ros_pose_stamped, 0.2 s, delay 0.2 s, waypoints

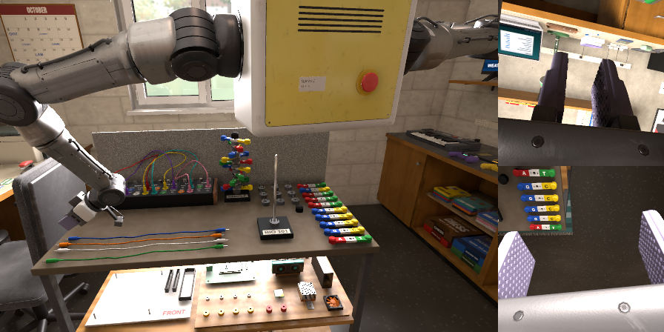R 366 -420 471, 0 0 -100, 0 -100 0, 94. L 276 635 100, 13 82 -56, -99 14 -4, 24. Camera -514 268 528, 91 -23 -36, -25 -97 -1
right_pose: {position: {x: 0.3662, y: -0.4200, z: 0.4713}, orientation: {x: 1.000, y: 0.001, z: 0.000, w: 0.000}}
right_gripper: {position: 0.0940}
left_pose: {position: {x: 0.2757, y: 0.6351, z: 0.1001}, orientation: {x: -0.586, y: 0.660, z: 0.296, w: 0.364}}
left_gripper: {position: 0.0245}

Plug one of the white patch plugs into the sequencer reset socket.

right_pose: {position: {x: 0.3658, y: -0.4204, z: 0.4713}, orientation: {x: 1.000, y: 0.000, z: 0.000, w: 0.000}}
left_pose: {position: {x: 0.2611, y: 0.6613, z: 0.0630}, orientation: {x: -0.557, y: 0.663, z: 0.321, w: 0.384}}
